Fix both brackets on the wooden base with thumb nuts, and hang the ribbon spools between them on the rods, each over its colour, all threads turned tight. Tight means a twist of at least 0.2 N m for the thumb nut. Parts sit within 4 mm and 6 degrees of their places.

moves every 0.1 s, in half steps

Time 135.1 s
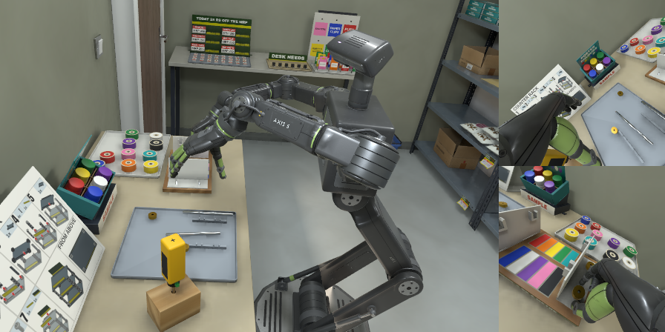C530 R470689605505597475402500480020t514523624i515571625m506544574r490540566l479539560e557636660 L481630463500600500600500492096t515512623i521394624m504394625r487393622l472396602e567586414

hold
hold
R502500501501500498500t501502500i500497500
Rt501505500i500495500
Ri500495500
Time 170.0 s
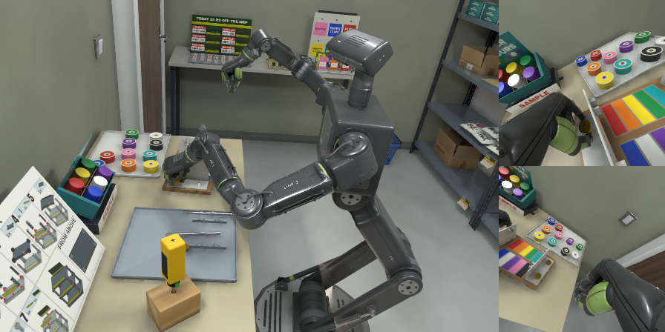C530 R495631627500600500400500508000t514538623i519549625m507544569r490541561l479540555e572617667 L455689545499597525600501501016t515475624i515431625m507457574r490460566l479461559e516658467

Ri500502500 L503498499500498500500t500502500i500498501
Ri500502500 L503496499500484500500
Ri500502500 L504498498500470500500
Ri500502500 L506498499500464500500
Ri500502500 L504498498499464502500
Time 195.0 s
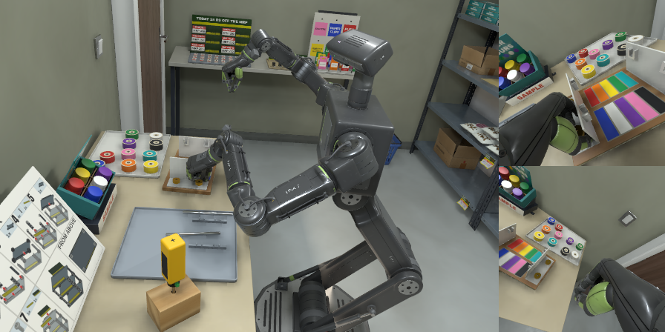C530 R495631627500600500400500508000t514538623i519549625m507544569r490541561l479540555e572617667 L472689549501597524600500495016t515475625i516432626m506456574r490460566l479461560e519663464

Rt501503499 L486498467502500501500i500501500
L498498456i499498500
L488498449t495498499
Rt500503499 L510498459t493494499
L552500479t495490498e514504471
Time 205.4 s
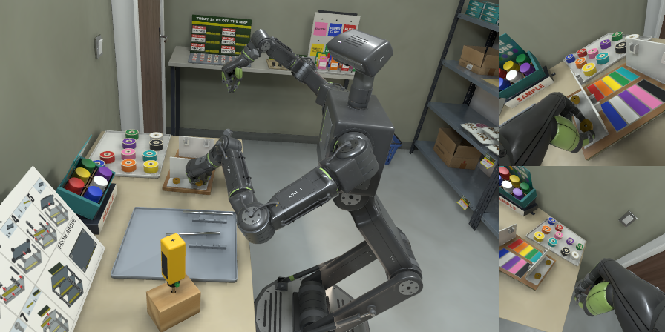C530 R495631627500600500400500508000t514538623i518549625m507544569r490541561l479540555e572617667 L475689543503597524599500488013t522473625i515435625m507455563r490457556l478458551e521663457

Ri500502500 L503484495t497510499i500489500m500500502r500501502l500501501
Ri500502500 L502462489t495512499i500487500m500501507r500503503l500502505
Ri500502500 L500436488t495508499i500493500m500501509r500502506l501502505e481466500
Ri500502500 L502410494t496502500m500501507r500501504l501502504e473452504
Ri500502500 L502396497m500500505r500500503l501500504
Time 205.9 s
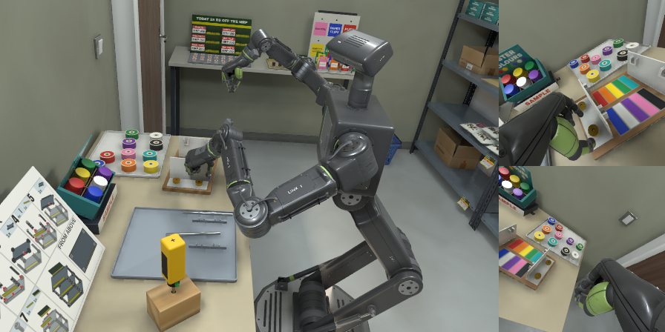C530 R495631627500600500400500508000t514538623i518549625m507544569r490541561l479540555e572617667 L474676542503597524599500488029t517484624i515424625m507456571r490460561l479461556e517656457

Ri500502500 L504394498r500500502l500500504
Ri500502500 L504408498t499499500r500500502
Ri500502500 L501428498m500500501r500500502
L501454498r500500502
L502478497r500500502
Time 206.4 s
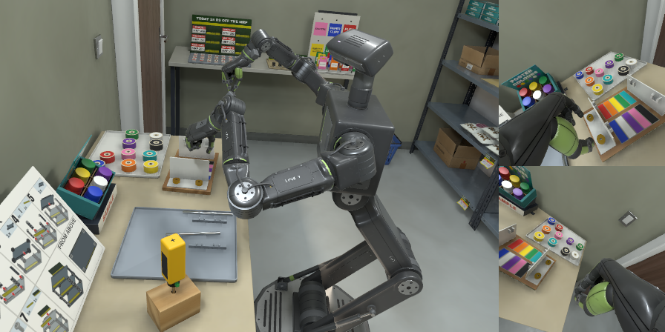C530 R495631627500600500400500508000t514538623i519549625m507544569r490541561l479540555e572617667 L474655542503597524599500488027t515483624i515424625m507456574r490460564l478461560e512645461

Lr500500502
hold
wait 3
Lt500503501i501495502m499500505
Lt500512502i503486502m499498521
Lt500522500i505480501m498478542
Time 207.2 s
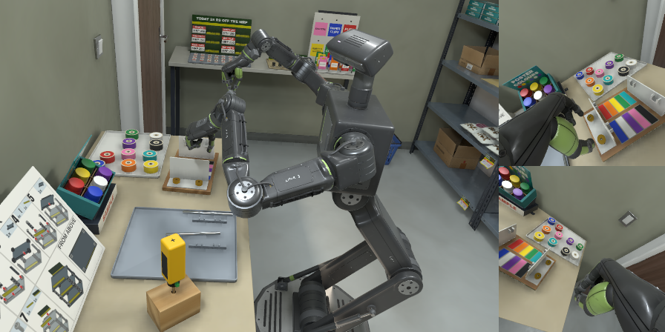C530 R495631627500600500400500508000t514538623i519549625m507544569r490541561l479540555e572617667 L475655542503597524599500488033t515486625i516418627m506457581r490460566l478461560e512645461

Lt500525498i506477498m500445545
Lt500519497i506484497m501446530
Li504490498m502458510
Lm501481500
hold
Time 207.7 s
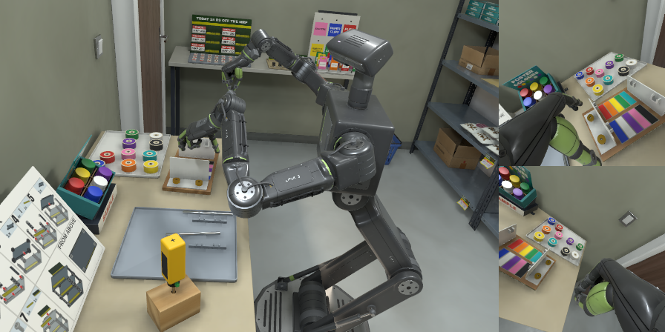C530 R495631627500600500400500508000t514538623i519549625m507544569r490541561l479540555e572617667 L475655542503597524599500488096t515512623i523395625m506397626r490460566l478461560e512645461

hold
B501499497
B504495489
B508488477
Ri500503500 B512482465
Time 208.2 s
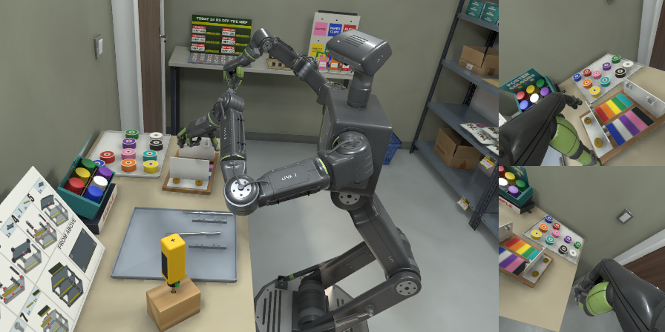C530 R497630631500600501401500511000t514538623i519549625m507544569r490541561l479540555e575617670 L474654547503597525599500484096t515512623i524394624m506394625r490460566l478461560e508645466

Rt500503499i500503500 B516476453
B519471444
Ri500502500 B521467436
B523465430
B524462426
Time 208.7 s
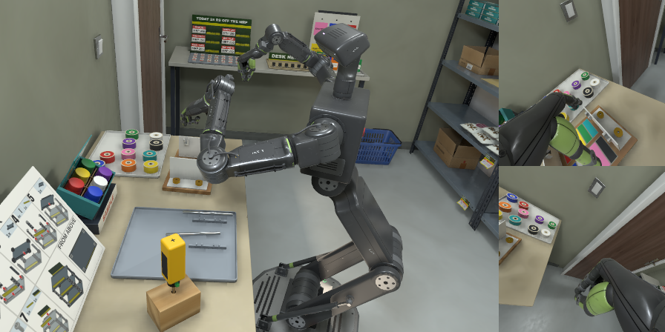C530 R512631670501600500405500532000t514538623i519549625m507544569r490541561l479540555e597617689 L471655593509597523593500463096t515512623i524394624m506394625r490460566l478461560e487645505

B525461423
Rt501503499i500502500 B525460423
Ri500502500 B524461425
Ri500502500 B523463429
Ri500502500 B521467434
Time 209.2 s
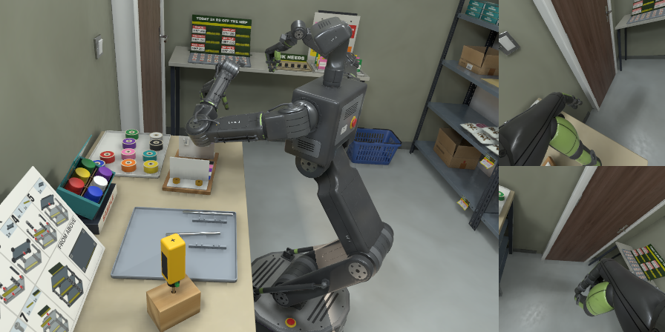C530 R544631713500600500418500558000t514538623i519549625m507544569r490541561l479540555e631617707 L483655650515597519579500439096t515512623i524394624m506394625r490460566l478461560e473645561

Ri500502500 B519471442
Ri500502500 B516476451
Ri500502500 L499498494 B513481461
B509486472
B505492485
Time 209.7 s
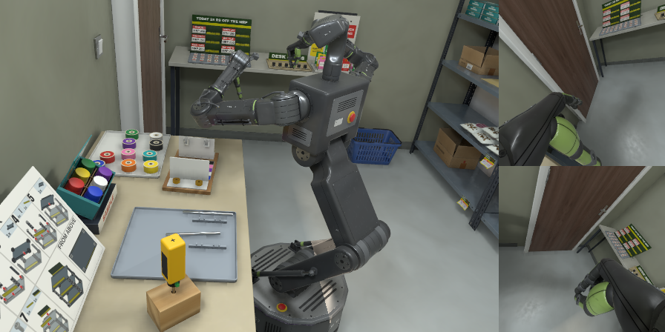C530 R569631732500600500429500571000t514538623i519549625m507544569r490541561l479540555e653617712 L498655681518597516567500426096t515512623i524394624m506394625r490460566l478461560e473645595

hold
hold
hold
hold
hold
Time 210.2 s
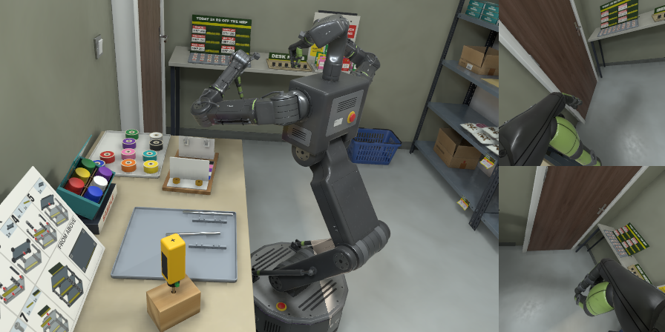C530 R569630732500600500430500571000t514538623i519549625m507544569r490541561l479540555e654617712 L498655682518597517567500425096t515512623i524394624m506394625r490460566l478461560e473645597

hold
hold
hold
hold
hold
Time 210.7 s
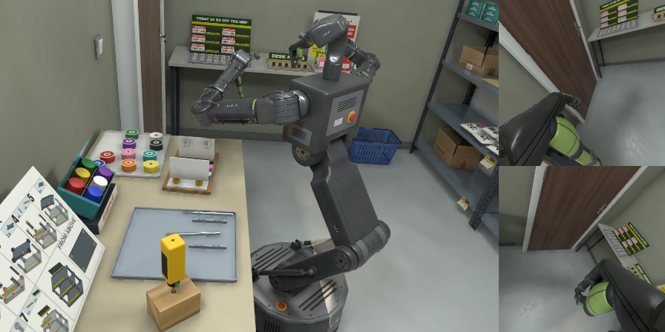C530 R570631733500600500430500571000t514538623i519549625m507544569r490541561l479540555e654617712 L499655683518597516567500425096t515512623i524394624m506394625r490460566l478461560e473645597

L486488484t500490501i500514501m500511500
L470480469499502502500t500489501i500515501m500512500
L448492447498502503500t500487501m500512500
L430512431498504503500t500494500m500505500
L420522422497504505500i500502500m500501500
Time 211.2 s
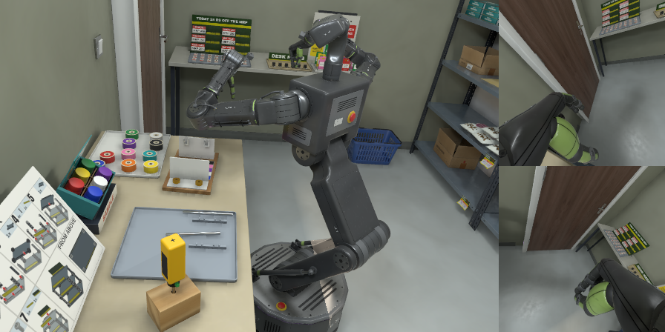C530 R570631733500600500430500571000t514538623i519549625m507544569r490541561l479540555e654617712 L488654673516598515565500424076t515499624i524409625m506407625r490460566l478461560e469645585

L421522420497504505500t500491501i500504501m500504500r500500499l500500499
R501498498 L422522421497504505500t500499500i500500501m500502500r499500500l501500500
L421522423497504505500i500499500r499500500
L421524423495502504500r500500501e498488401
L421524423495502504500e503486407
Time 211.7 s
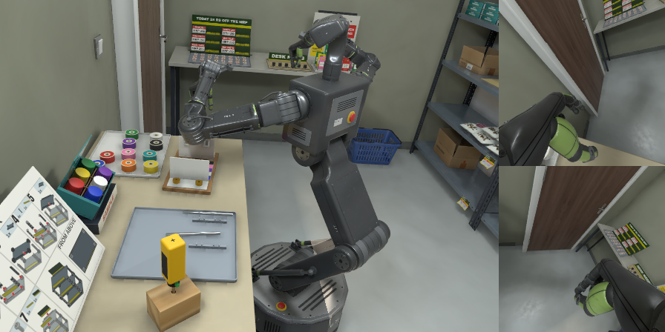C530 R570631733500600500430500571000t514538623i519549625m507544569r490541561l479540555e654617712 L466661652512599511563501422073t515497624i524410626m506409625r490460566l479461560e466646558

L421522423497504505500
L421522423497504505500
L421522423497504505500
L421524423497504505500
L423522424497504505500
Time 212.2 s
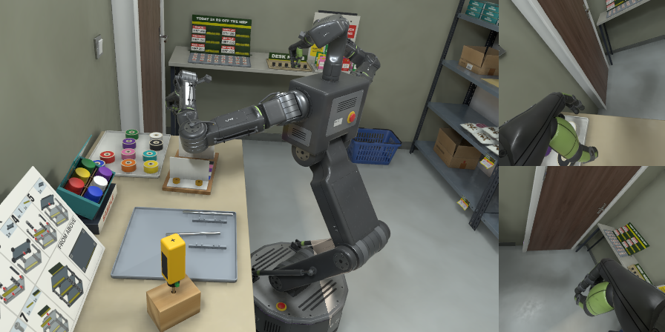C530 R570631733500600500430500571000t514538623i519549625m507544569r490541561l479540555e654617712 L445668631509599507560501420073t515498624i524409625m506409625r490460566l479461560e470642536

L424522422497502505500
L424522422497502505500
L423522424497504505500
L423522424497504505500
L423524424497504505500
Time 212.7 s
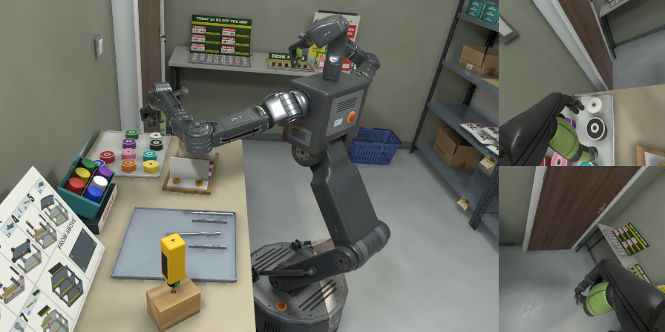C530 R570631733500600500430500571000t514538623i519549625m507544569r490541561l479540555e654617712 L423674610505600504557501418073t515498624i524409625m506409625r490460566l479461560e474637525

L423522424496504507500
L426522426496504507500
L434520433
L444522443496502502500
L465524463496502502500
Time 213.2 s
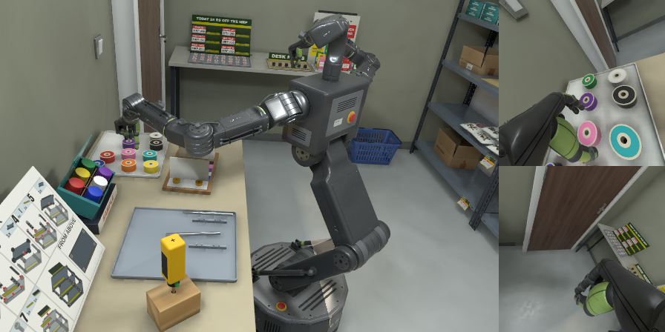C530 R570631733500600500430500571000t514538623i519549625m507544569r490541561l479540555e654617712 L404681592502600501554500416073t515498624i524409625m506409625r490460566l479461560e474638526

L485526483
L498516496
hold
hold
hold
hold
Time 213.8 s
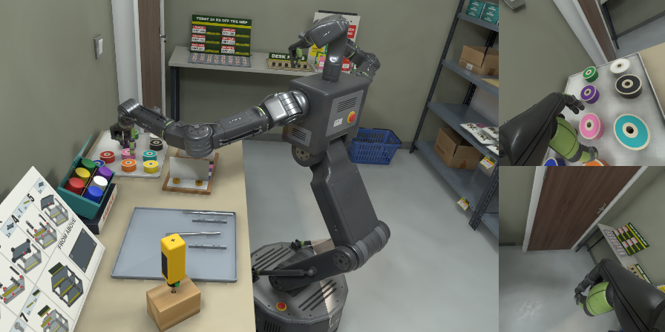C530 R570631733500600500430500571000t514538623i519549625m507544569r490541561l479540555e654617712 L401685589501600500554500416073t515498624i524409625m506409625r490460566l479461560e474639526

hold
hold
L504496500
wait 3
L503506507501500503500e501498498
L502512511e499500502
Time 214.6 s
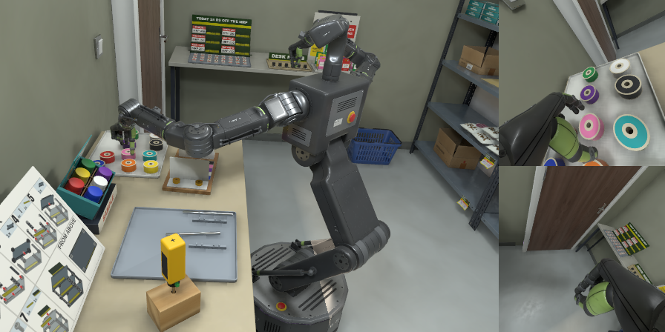C530 R570631733500600500430500571000t514538623i519549625m507544569r490541561l479540555e654617712 L401686590500600500554500416073t515498624i524409625m506409625r490460566l479461560e474639526

L502508508
hold
hold
hold
L503504499t500494500i500505500m500505500
L503512499
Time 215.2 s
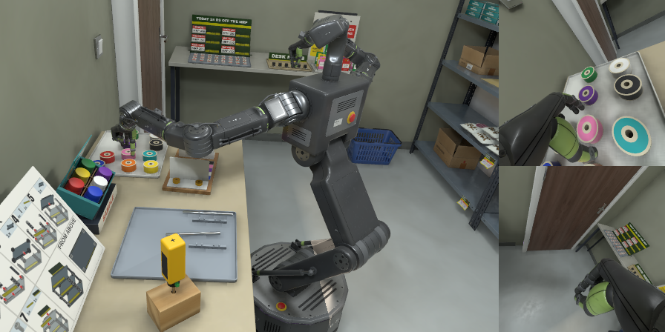C530 R570631733500600500430500571000t514538623i519549625m507544569r490541561l479540555e654617712 L401687591500600500554500416072t515497624i524410625m506410625r490460566l479461560e474639527

Ri500501500 L503518499i500505500m500505500
L501518498t500495500i500505500m500505500
L501514498t500495500i500505500m500505500
Rt501504499 L501508498i500505500m500505500
L503504499t500496500i500505500m500505500
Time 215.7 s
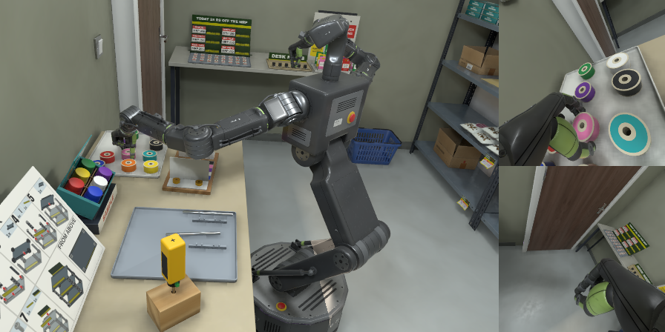C530 R570631733500600500430500571000t514538623i519549625m507544569r490541561l479540555e654617712 L401692591500600500554500416055t515488624i523419625m506418625r490460566l479461560e474641527

L503502499t500496500i500505500m500505500
Lt500496500i500505500m500505500
L503500499t500498500i500501500m500501500
Lt500492499i500502499m500503499r500500498l500500499
L503496499t501486498i500505499m500505498r500500497l500500497
Rt501503499i500502500 L505476503500502500500t501485498i499506499m500506498
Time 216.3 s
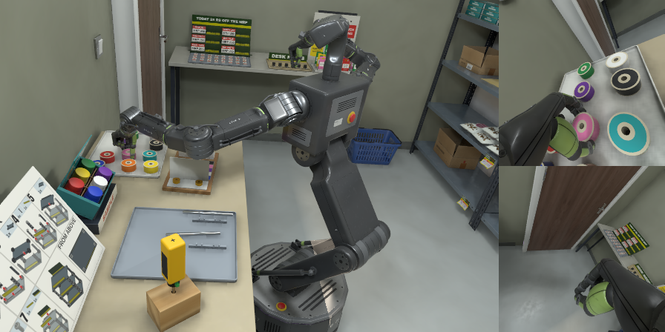C530 R570631733500600500430500571000t514538623i519549625m507544569r490541561l479540555e654617712 L402692591500600500554500416049t515486624i524422625m506421625r490460564l479461558e474641527

L510456511500504500500t501485498i499508499m500508498r500500497
L525452538500510500500r500500497l501499497
L541460565500516500500
L548474574500518500500r500500497
L544486569500518500500r500500497l500500498
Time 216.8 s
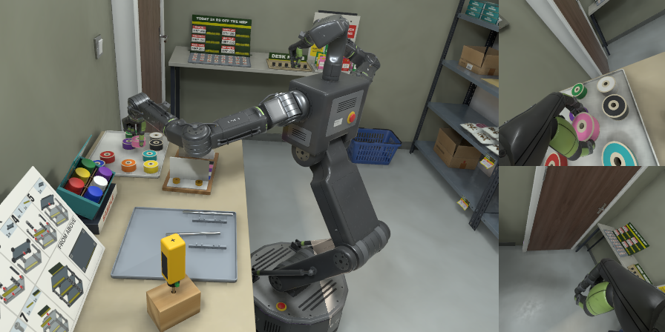C530 R570631733500600500430500571000t514538623i519549625m507544569r490541561l479540555e654617712 L410683605500600500543500410049t515486624i524422625m506421625r490460560l479460554e473641530

L534496551500514500500
L523502531502508501500r500499497l500500498
L512502515
hold
Lm500508499r499499499l500499499
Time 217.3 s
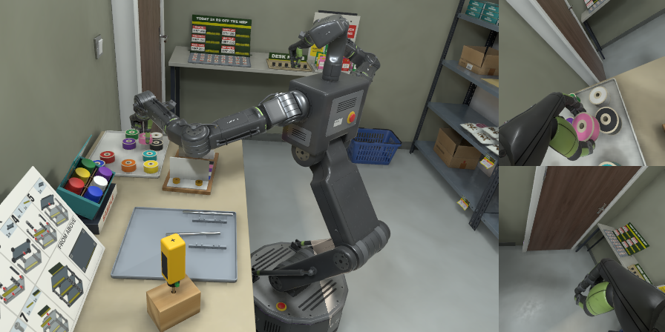C530 R570631733500600500430500571000t514538623i519549625m507544569r490541561l479540555e654617712 L414684611499600501539501408049t515486624i524422625m506421625r490459557l479460552e472643533

hold
hold
Lt500485498r500498499l500499499
hold
hold
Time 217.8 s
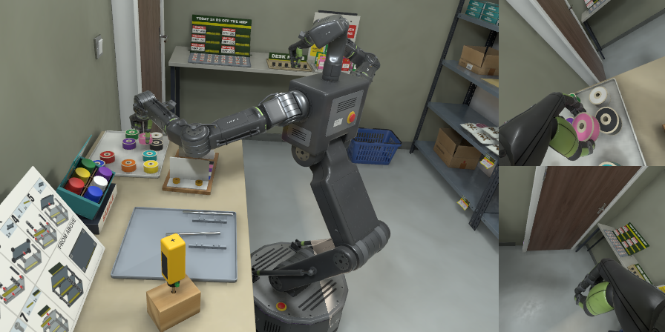C530 R570631733500600500430500571000t514538623i519549625m507544569r490541561l479540555e654617712 L414684611499600501539501408049t515486624i524422625m506421625r490457556l478458551e472643533

Ri500503500 L522498507
Ri500503500 L541498517
L545498519
Ri500502500 L540500516
L525506509
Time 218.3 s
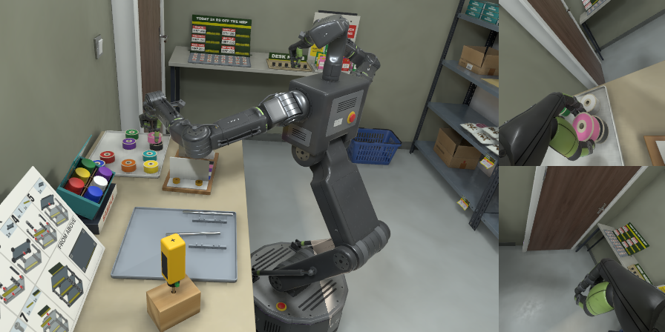C530 R570631733500600500430500571000t514538623i519549625m507544569r490541561l479540555e654617712 L423684615499600501539501408049t515486624i524422625m506421625r490457556l478458551e473642530

L512512503
L504508500
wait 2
L503500499t501489499i499506500m500506499
Lt500496500i500502500m500502500
Lt500501500i500499500m500499500
L501498498t500503500i500497500m500497500
L501480498t500505500i500495500m500495500
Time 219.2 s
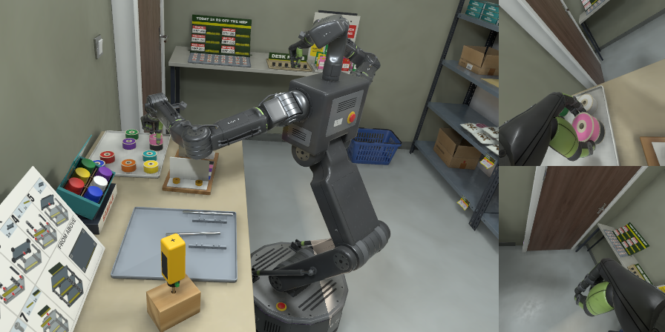C530 R570631733500600500430500571000t514538623i519549625m507544569r490541561l479540555e654617712 L423686615499600501539501408053t515488624i524420625m506420626r490457556l478458551e473643530

L494460498501498503500t500512500i500487500m500487500r500502504l500502504
L469452497501488503500t500509500i500490500m500490500r500501503l500501503
L441460495500478500500r500502507l501502506
L419484493499472497500t500501500r500500504e483504544
L412510493499468497500r500500504l500500503e485508550
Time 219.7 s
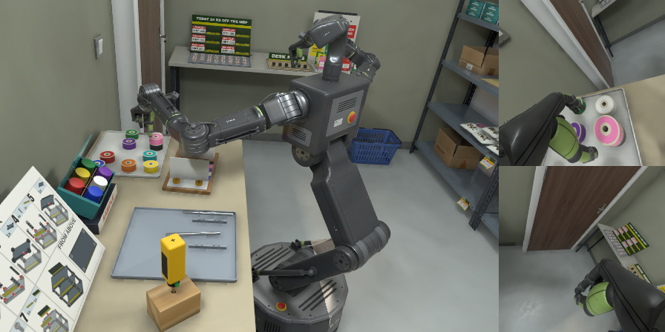C530 R570631733500600500430500571000t514538623i519549625m507544569r490541561l479540555e654617712 L412678614499600500551501414074t515498624i524409625m506409626r490459562l479460556e470642536

L419522493500470500500r500500502l500500502e486508548
L433522493499474502500r500500502l500500502
L458522494499484502500
L482524498501492503500r500500502
L494516498r500501501
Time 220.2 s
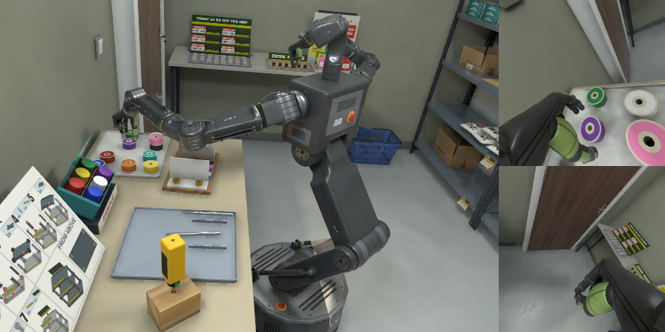C530 R570631733500600500430500571000t514538623i519549625m507544569r490541561l479540555e654617712 L396684613500600500567500426074t515498624i524409625m506409626r490459565l478460559e468644545

L501506498r500501501
hold
hold
hold
L502512501t500495500i500505500m500505500
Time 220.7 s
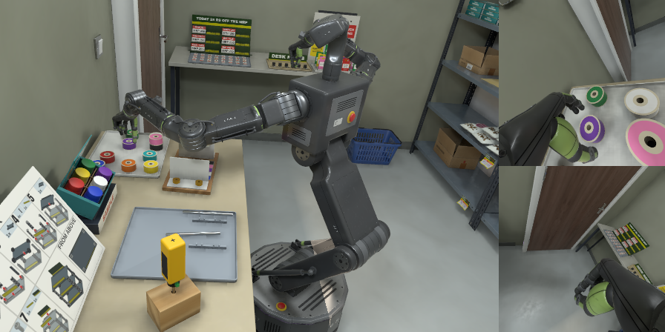C530 R570631733500600500430500571000t514538623i519549625m507544569r490541561l479540555e654617712 L396685613499600500567501426073t515498624i524409625m506409626r490460566l478460559e468645545

L502526501499500497500
L503530499t500495500i500505500
L501522498500500500500t500495500i500505500m500505500
L501514498t500495500i500505500m500505500
L503508499i500505500m500505500
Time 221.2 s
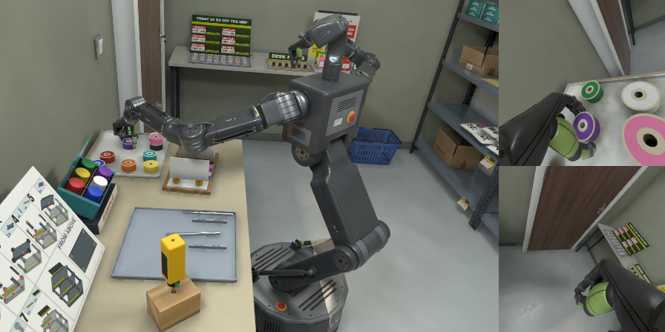C530 R570631733500600500430500571000t514538623i519549625m507544569r490541561l479540555e654617712 L396692613500600500567500426057t515490624i524418625m506417626r490460566l478460559e469647546

L503504499t500496500i500505500m501505500
L503502499t500496500i500505500m501505500
Lt500496500i500505500m500505500
Lt500501500i500501500m500501500
Lt500494500i500502500m500502499
L501496498t501488499i499504500m500504499r500500497l501500498
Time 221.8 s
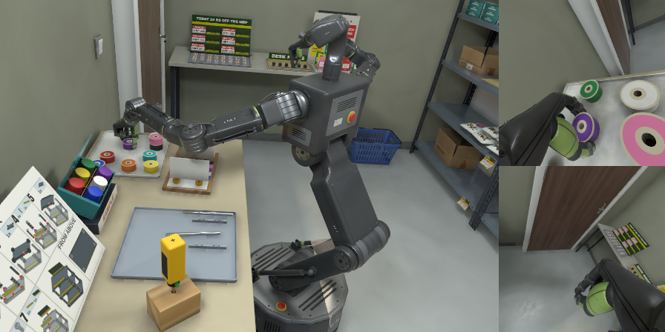C530 R570631733500600500430500571000t514538623i519549625m507544569r490541561l479540555e654617712 L396693613500600500567500426051t515488624i524422625m506421625r490460566l478460559e469647546

L503478499t501484498i499506499m500506498
L506458499500504500500m500507498r500500497l501499497
L518448498500516500500t501485498i500509499m500509498r500500497
L530450498500526500500r500500497l500500498
L537460498500532500500r500500497l500500498
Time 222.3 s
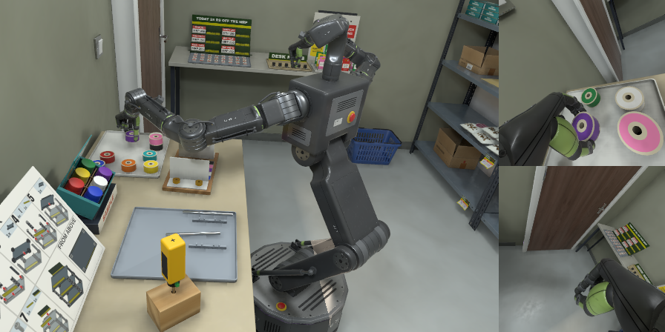C530 R570631733500600500430500571000t514538623i519549625m507544569r490541561l479540555e654617712 L401683613500600500556500417049t515486624i524422625m507422625r490460561l479460555e469644544

L540470497502536501500i499508499r500500497l500500498
L540476497500536500500
L540478497500534500500r500499497l500499498
L534478498500530500500
L530484498500526500500
